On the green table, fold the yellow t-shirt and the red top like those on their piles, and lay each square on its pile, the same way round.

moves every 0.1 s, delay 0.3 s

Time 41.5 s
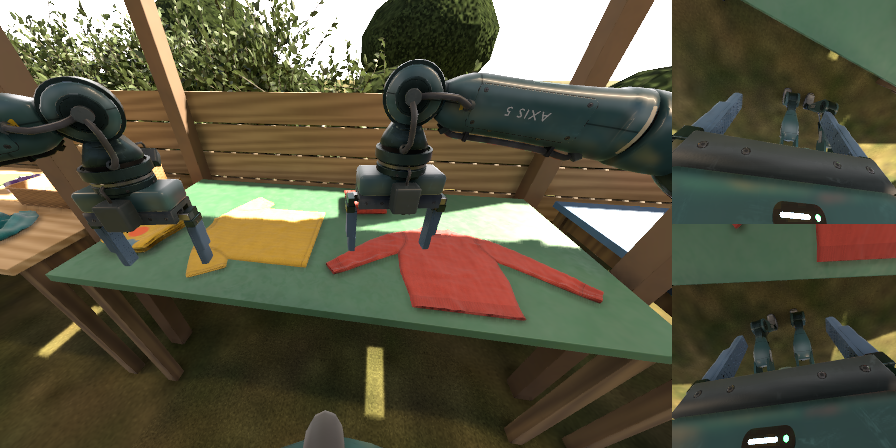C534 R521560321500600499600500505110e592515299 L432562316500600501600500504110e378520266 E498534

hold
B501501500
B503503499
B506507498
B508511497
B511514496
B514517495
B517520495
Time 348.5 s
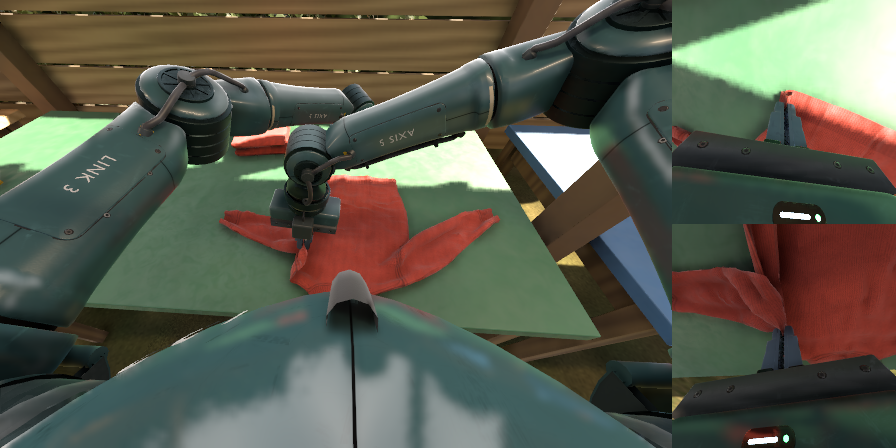C551 R484599312484599500598516495004e564517308 L492602374466593515594534500003e460533314 E503552

R508505499501500504500 L504502499501499505500
R507505500500500503500e510499498 L504502499501500505500
R506505500500500502500e508501499 L503502500500499505500
R506504500500500502500e509503499 L503502500500499505500
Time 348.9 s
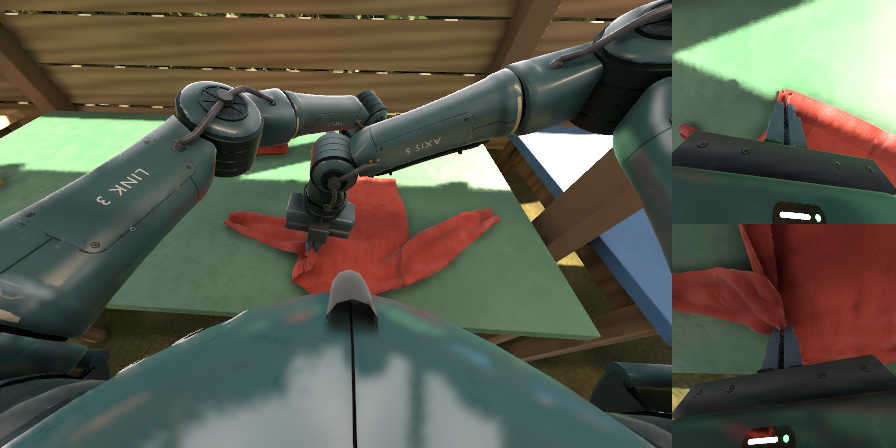C551 R488601312477597501597524495004e571518308 L494603374457589515590543501003e468537312 E503552

R506504499500500502500 L503502500501500504500
R505504499500500502500 L503502500501500504500
R504504500500500502500 L502502500500499503500
L502501499500500502500
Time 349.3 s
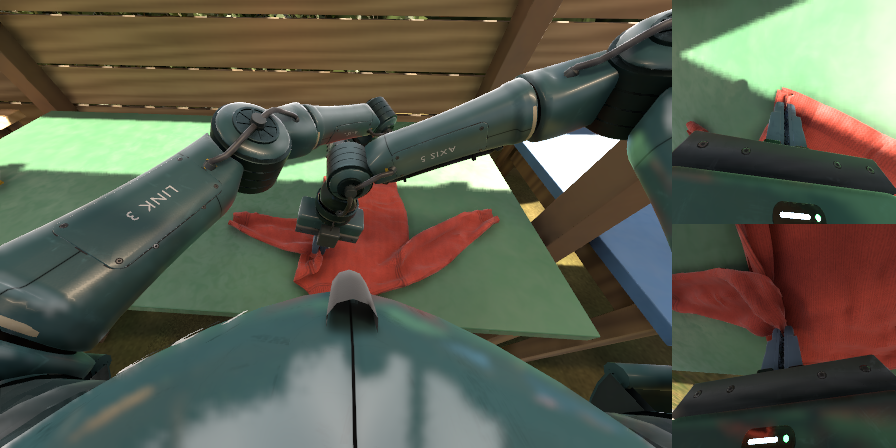C551 R491603312474596501596526495004e574519307 L495604374452586515587549502003e475541309 E503552

hold
hold
hold
hold
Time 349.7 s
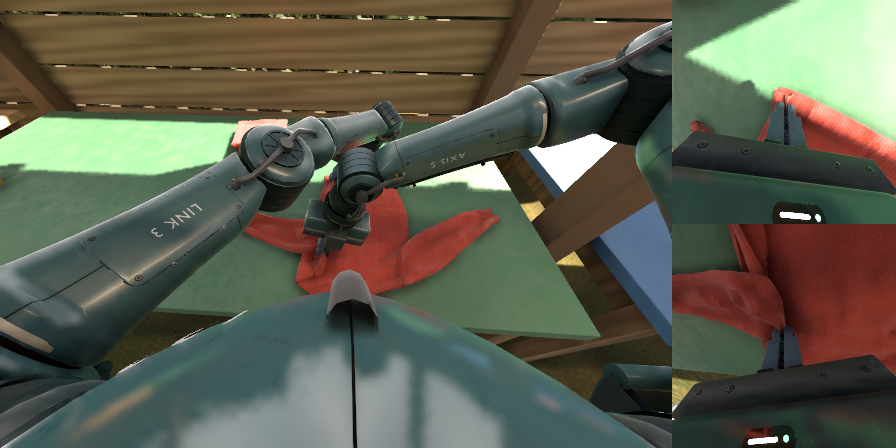C551 R492604312472596501596528495004e576520307 L496605374448584515585552503003e479544307 E503552

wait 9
L501500501500500498510
L501499501500500497507
L502499500500500496500
L504499499500500495506
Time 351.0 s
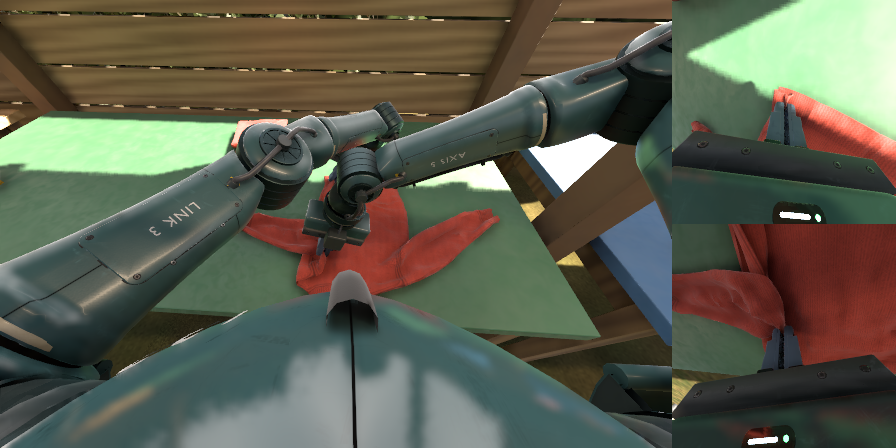C551 R492604312472596501596528495004e576520307 L496605374449585515586551503005e479543307 E503552

L504499500499500494500
L505499500499501493506
L506499500500501493500e484495506
L507499499500501492500
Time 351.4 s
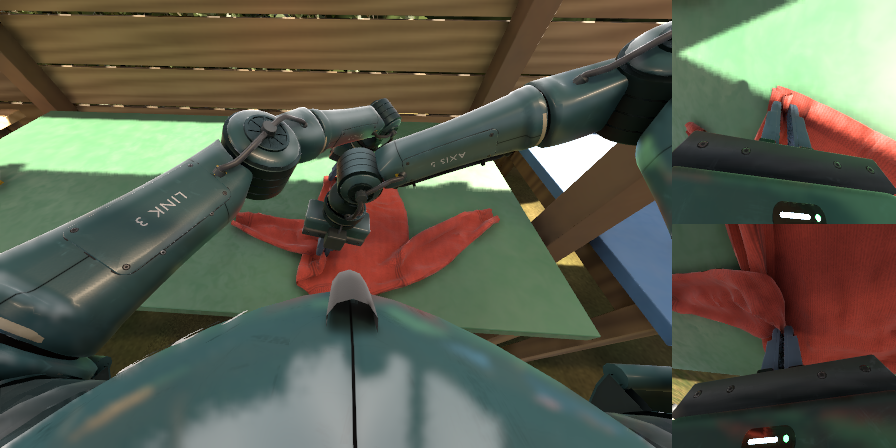C551 R492604312472596501596528495004e576520307 L497604374455588516589546503019e474540309 E503552

L508500499499501492500
L508499500499501493503
L508500500500501494500
L508500500500501495500
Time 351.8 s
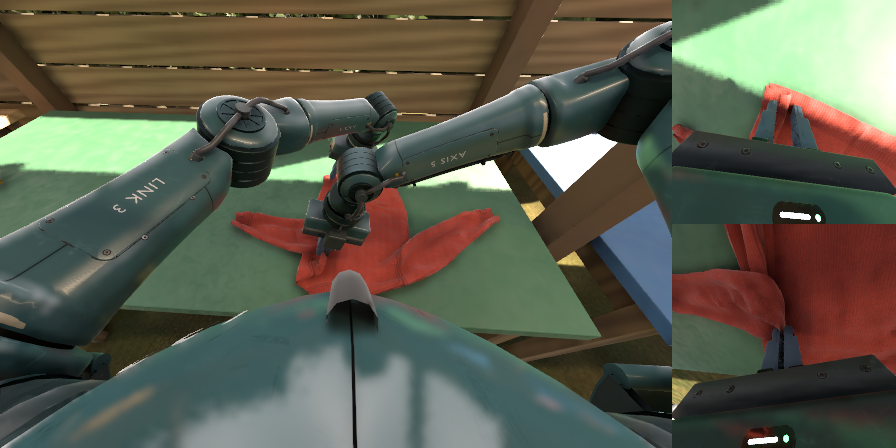C551 R492604312472596501596528495004e576520307 L500603374465592516594535501021e468537312 E503552

L507500499500500496500
L506499499500500496503
L504494500499501495500
L502488500498501494500
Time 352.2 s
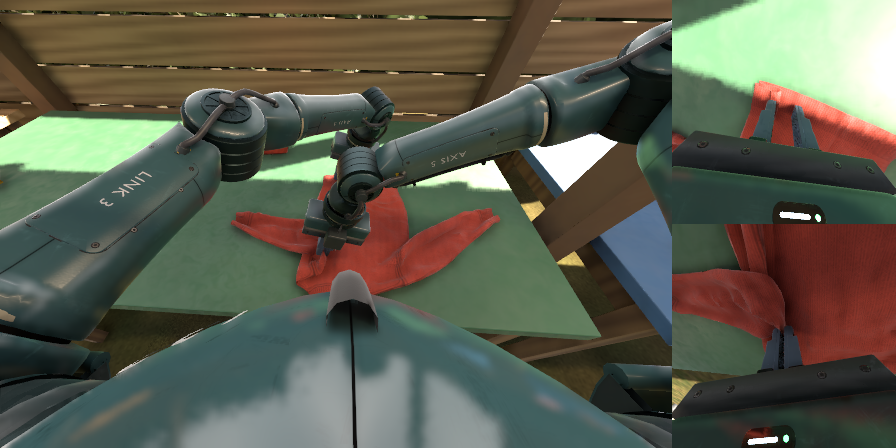C551 R492604312472596501596528495004e576520307 L503603374473595516596527499024e466537313 E503552

L501485499498501493500
L500486499498501493503
L500487498498500493500
L499487498498499494503
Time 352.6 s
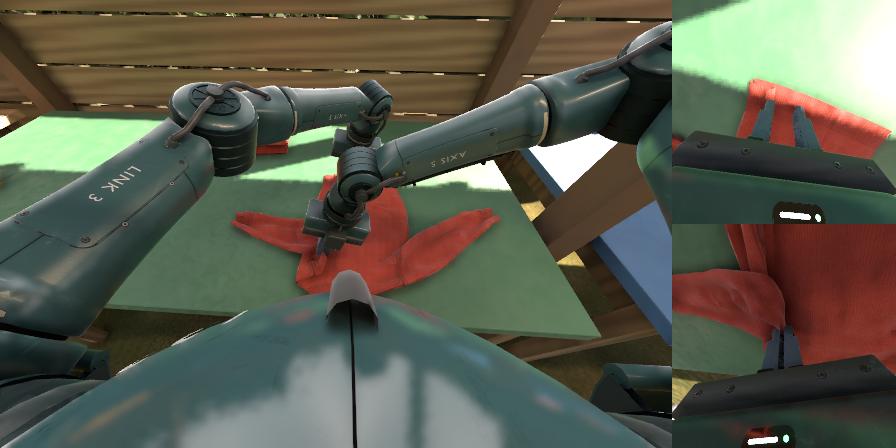C551 R492604312472596501596528495004e576520307 L505599373481597515598519498027e461534314 E503552

L498487498498497496500
L495488498498495498500
L491487498498494498500
L487487497498493498506
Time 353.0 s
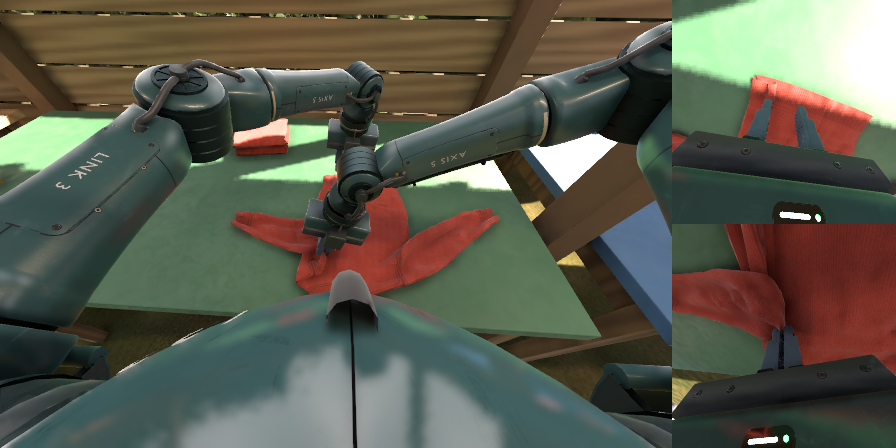C551 R492604312472596501596528495004e576520307 L505593372491599512600510498033e456530315 E503552

L483486496498493498500
L479486496498493498503
L475486496498492498500
L472486496497491497503
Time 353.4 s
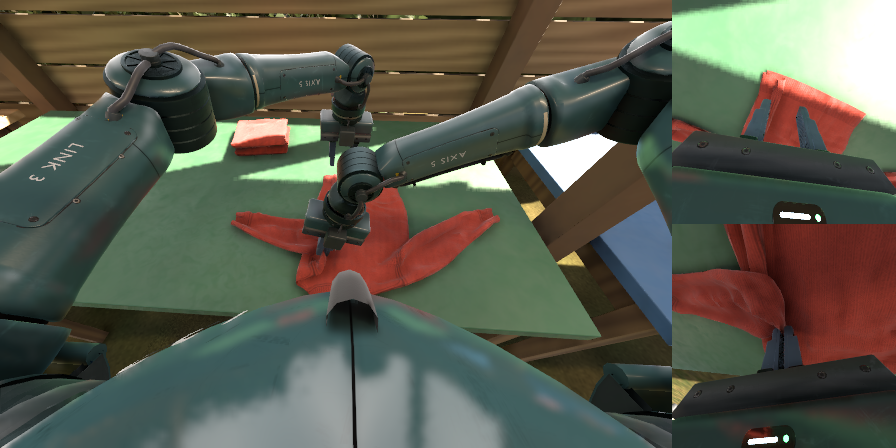C551 R492604312472596501596528495004e576520307 L500588371493599508600506508039e449527315 E503552

L470488495497491497500
L468490494497491498504
L468491493497491498500
L470494493498490497503
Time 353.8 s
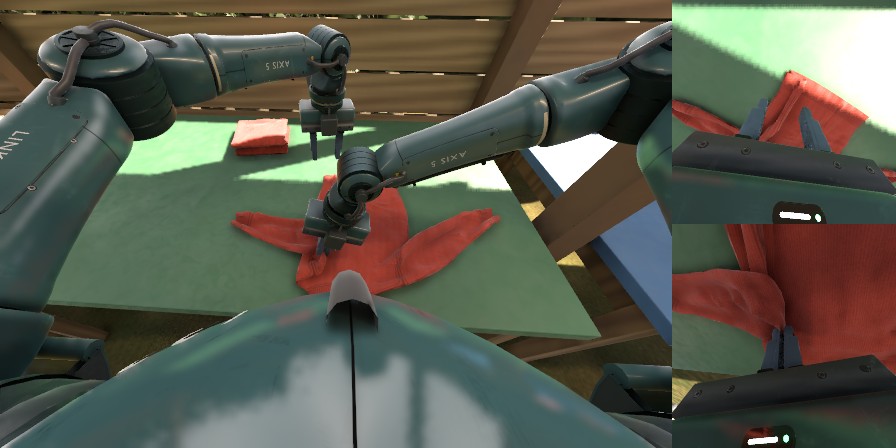C551 R492604312472596501596528495004e576520307 L487581369497600504598502521045e436523315 E503552

L473497493498489498500
L475499492499488499500
L475501491499487500500
L475501490499486500504
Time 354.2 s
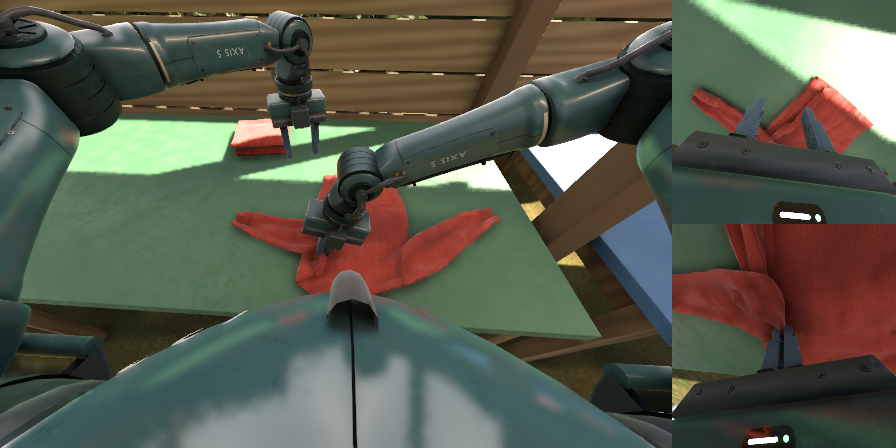C551 R492604312472596501596528495004e576520307 L475578366500600501594500534052e422522312 E503552

L476502489500486500500
L477502489500486500500
L477503488500486500500e479496489
L478504488499487501504
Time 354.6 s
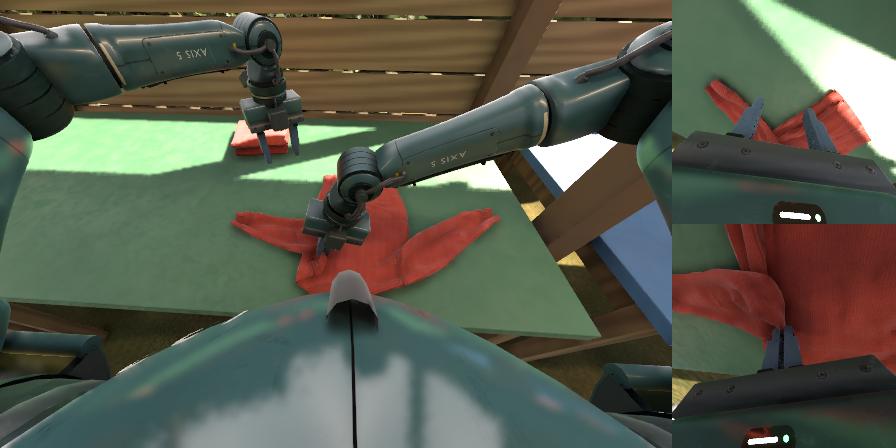C551 R492604312472596501596528495004e576520307 L465578362501600500585500552056e411522308 E503552

L480503488499488501500
L481504488500488500500
L483504488500488500500
L484504488500489500504
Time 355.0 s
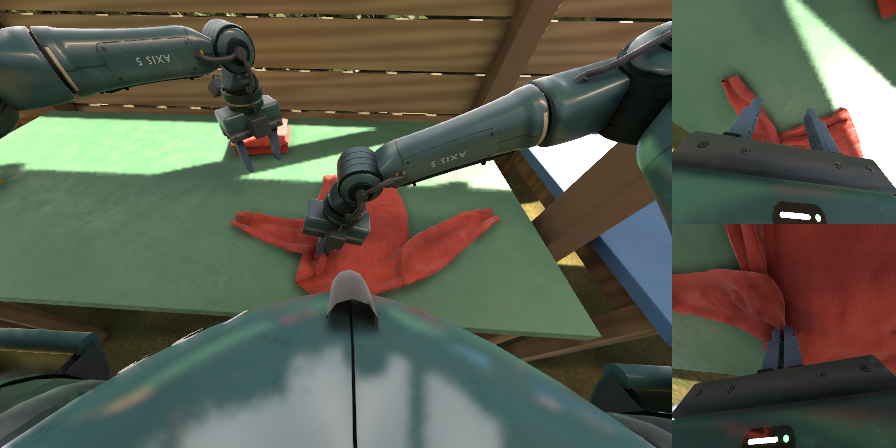C551 R492604312472596501596528495004e576520307 L455580357500600500573500569060e402521303 E503552

L486504489500490500500
L488504489500490500500
L489504490500491500500
L491504490499492500500
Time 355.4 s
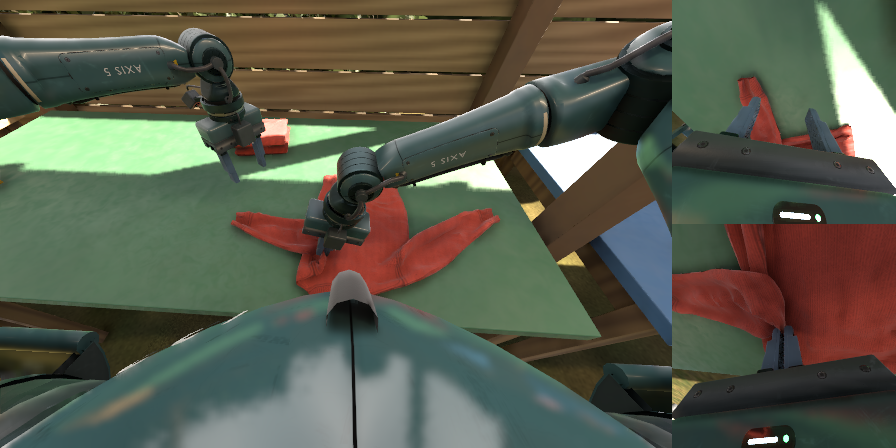C551 R492604312472596501596528495004e576520307 L447582351500600500560500580064e395522297 E503552

L492506490499493500500
L493508490500493500500
L494510490500494500500
L494512489500494500500
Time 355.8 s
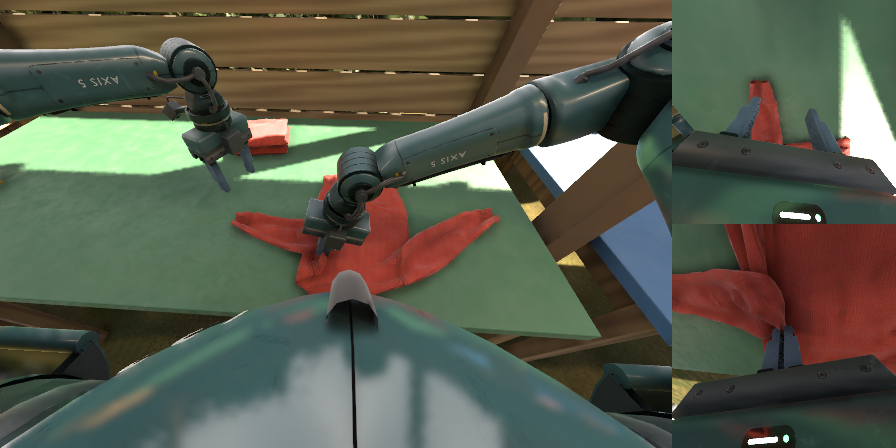C551 R492604312472596501596528495004e576520307 L443584347501600500548500588064e390523294 E503552

L495512489500494501500
L495511490500495501500
L497507494500497500500
hold
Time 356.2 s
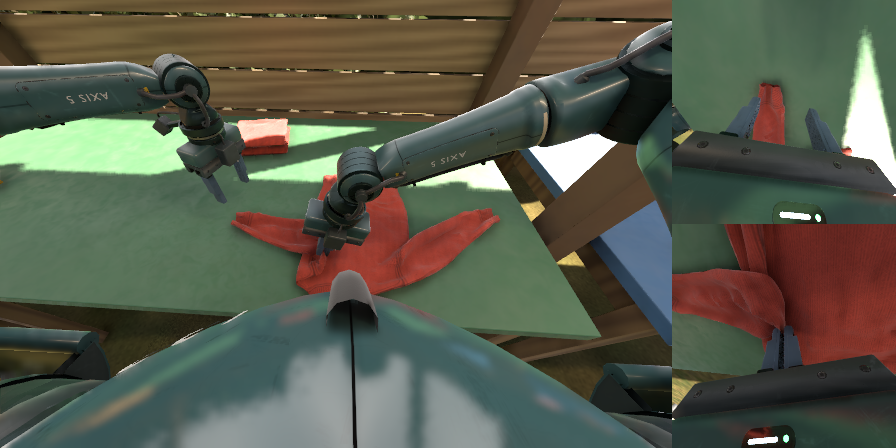C551 R492604312472596501596528495004e576520307 L440589341500600500538500592064e387524291 E503552

hold
hold
L502503498500499500495
L503506496500499500487
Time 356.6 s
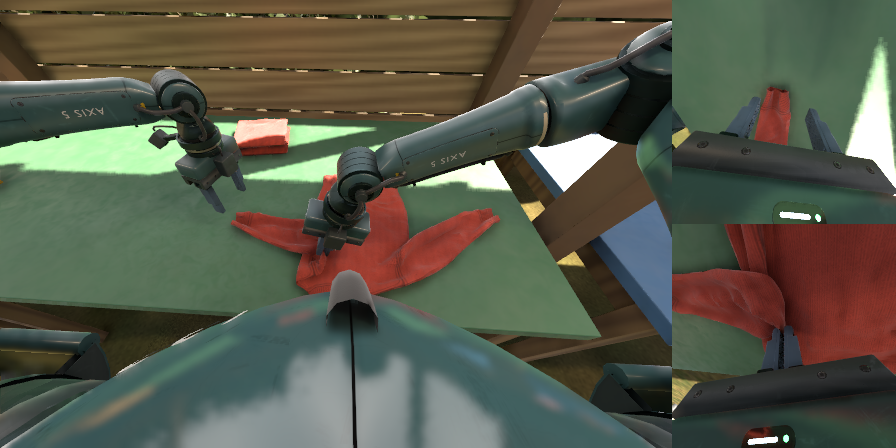C551 R492604312472596501596528495004e576520307 L439591340500600500536500593064e385525289 E503552

L504509495499498500500
L504510495499498500488
L504512495500497500500
L503514495500497500492
L502515496500497500500e502501502
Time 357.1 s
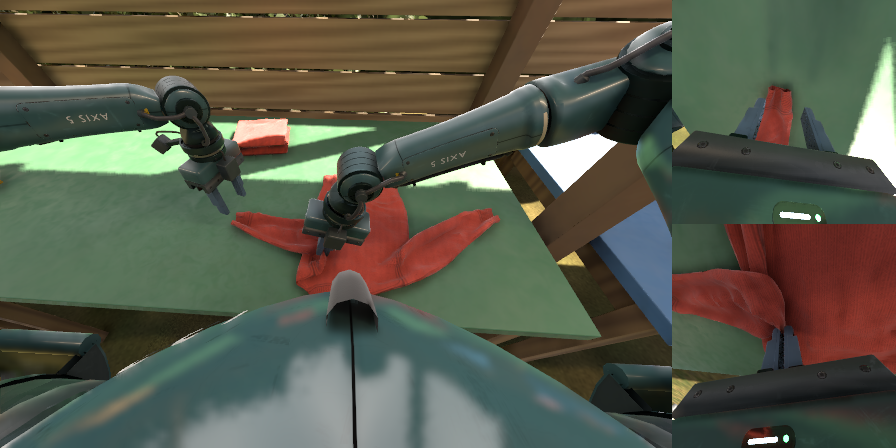C551 R492604312472596501596528495004e576520307 L441594338500600499533501594043e386526290 E503552

L501515498e503502503
L501513499500499500500
L500512500500499500497
L500511500500500500500
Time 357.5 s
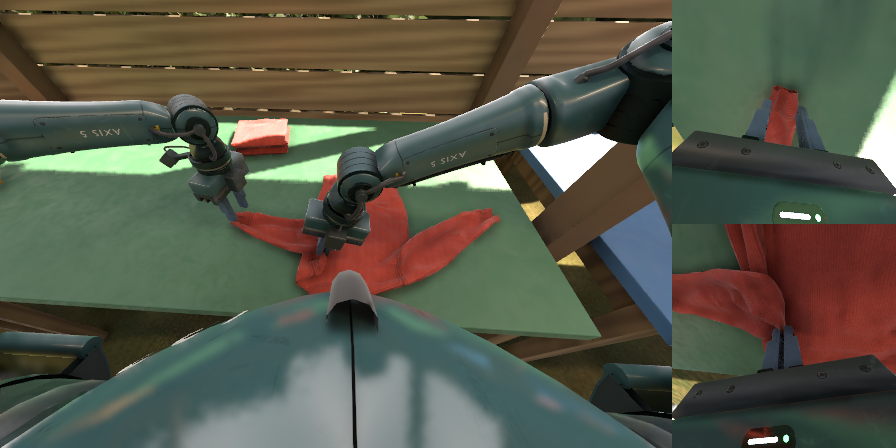C551 R492604312472596501596528495004e576520307 L442600336500600499530501596035e386527291 E503552

L500509500
hold
L500501500
hold
